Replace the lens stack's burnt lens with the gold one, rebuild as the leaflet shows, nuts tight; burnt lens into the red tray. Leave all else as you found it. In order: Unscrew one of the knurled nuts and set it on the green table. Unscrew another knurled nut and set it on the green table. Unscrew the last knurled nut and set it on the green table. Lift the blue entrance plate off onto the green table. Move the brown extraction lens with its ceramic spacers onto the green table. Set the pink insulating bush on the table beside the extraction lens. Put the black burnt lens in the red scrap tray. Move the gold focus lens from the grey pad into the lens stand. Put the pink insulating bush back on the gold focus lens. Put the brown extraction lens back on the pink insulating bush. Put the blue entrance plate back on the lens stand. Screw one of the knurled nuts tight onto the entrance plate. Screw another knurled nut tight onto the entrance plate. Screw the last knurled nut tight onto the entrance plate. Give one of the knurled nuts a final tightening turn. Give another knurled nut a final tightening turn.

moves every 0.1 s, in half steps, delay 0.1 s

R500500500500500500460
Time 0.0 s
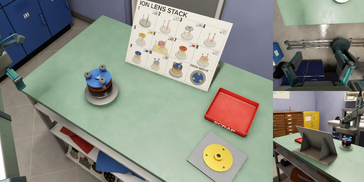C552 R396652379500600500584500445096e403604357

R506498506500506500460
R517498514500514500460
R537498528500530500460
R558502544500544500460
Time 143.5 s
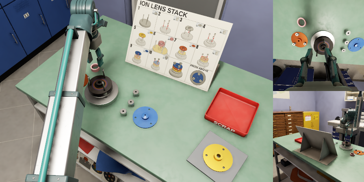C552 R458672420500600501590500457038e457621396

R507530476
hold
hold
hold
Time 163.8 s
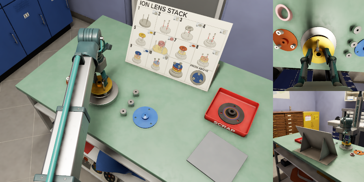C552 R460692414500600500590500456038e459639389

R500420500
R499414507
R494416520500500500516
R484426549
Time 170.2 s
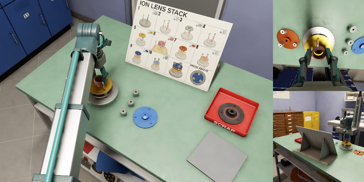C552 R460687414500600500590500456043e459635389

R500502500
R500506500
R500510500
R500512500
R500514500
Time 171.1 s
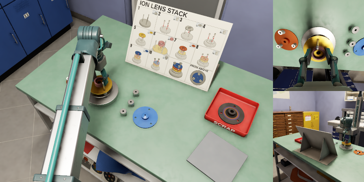C552 R460691414500600500590500456043e459637389

hold
R500502500
hold
hold
R500502500500500500510
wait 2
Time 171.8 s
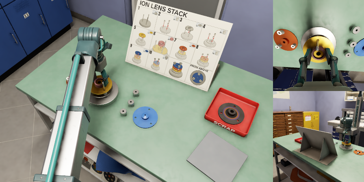C552 R460692414500600500590500456043e459638389

hold
hold
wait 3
R500478500
R500456500
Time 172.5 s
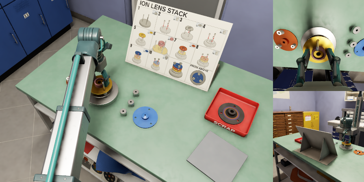C552 R460692414500600500590500456053e459639389

R500430500
R497414500500500500484
R484410510
R466412523
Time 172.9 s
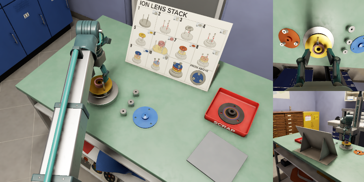C552 R460683414500600500590500456053e459631389

R435432542
R408454561
R391488572
R388520575
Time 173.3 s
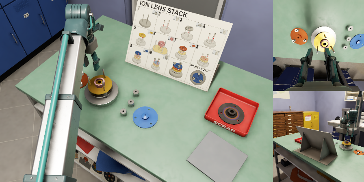C552 R452671419500600500590500456037e452620395

R398558568
R411586558
R432608542
R455616528
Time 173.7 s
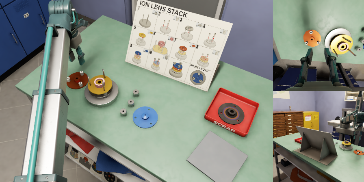C552 R436677430500600500590500456037e437625406

R474604517
R489582508
R496550504
hold
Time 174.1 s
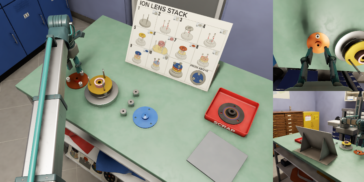C552 R430694434500600500590500456037e432640409

hold
hold
hold
R500516500
R501532499
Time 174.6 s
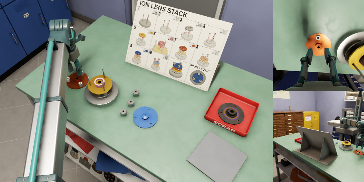C552 R430697434500600500590500456037e432643409

R501548499
R500556500
R500550500
R500538500
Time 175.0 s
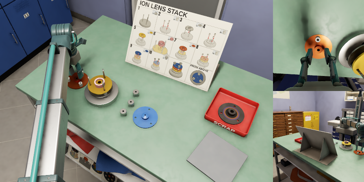C552 R430703434500600500590500456037e432648409

R500524500
hold
hold
R500500500500500500463
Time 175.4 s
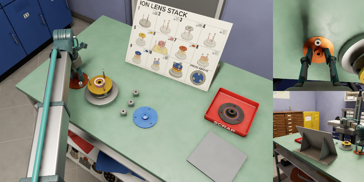C552 R430708434500600500590500456037e432653409

hold
hold
hold
hold
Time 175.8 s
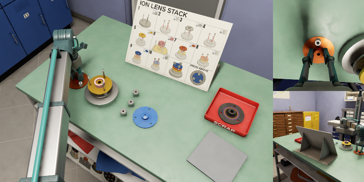C552 R430708434500600500590500456030e432653409

hold
hold
hold
R500484500
R500466500
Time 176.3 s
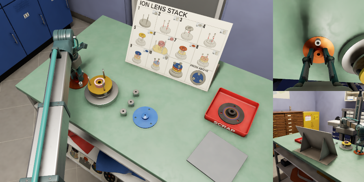C552 R430708434500600500590500456029e432653409

R500436500
R500414497
R503392497
R506378494
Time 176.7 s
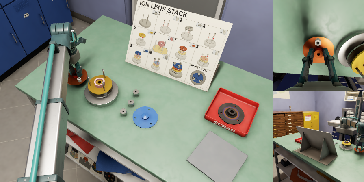C552 R430699434500600500590500456029e432646409

R510372493
R514372492
R518372487
R526376483
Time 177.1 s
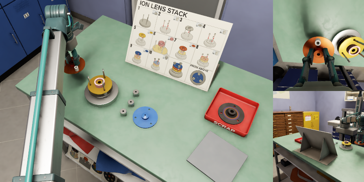C552 R431679433500600500590500456029e433629408

R537382475
R548396466
R562422458
R574454452
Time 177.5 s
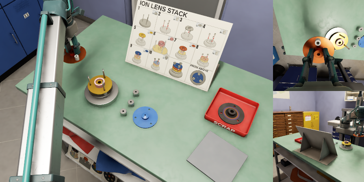C552 R437661429500600500590500456029e437612405

R582494447
R584528445
R582556447
R574572449
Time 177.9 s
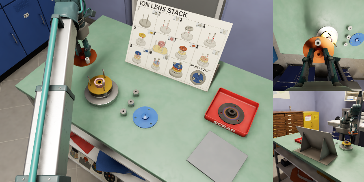C552 R450660421500600500590500456029e448609398

R561576459
R544570470
R527556482
R513542490
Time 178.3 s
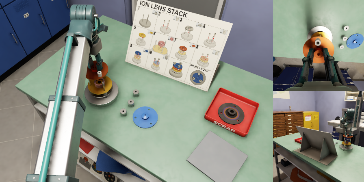C552 R459672415500600500590500456029e458620390

R504524496
hold
R500504500
hold
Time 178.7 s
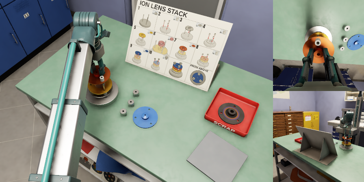C552 R460677414500600500590500456029e459625389

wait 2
R500500500
R500504500
R500508500
R500510500
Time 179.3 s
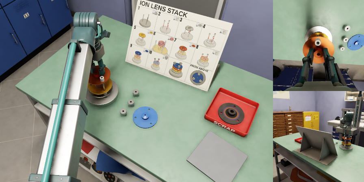C552 R460677414500600500590500456029e459626389

R500510500
R500510500
R500512500
R499512499
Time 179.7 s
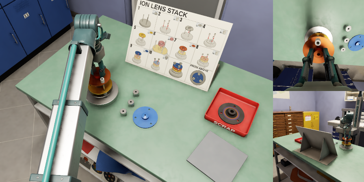C552 R460679414500600500590500456029e459627389

R499512499
R500512500
R500512500
R501512499
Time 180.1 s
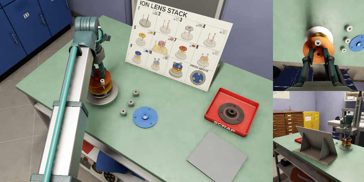C552 R460682414500600500590500456029e459630389

R501512499
R501512499
R500512500
R500512500
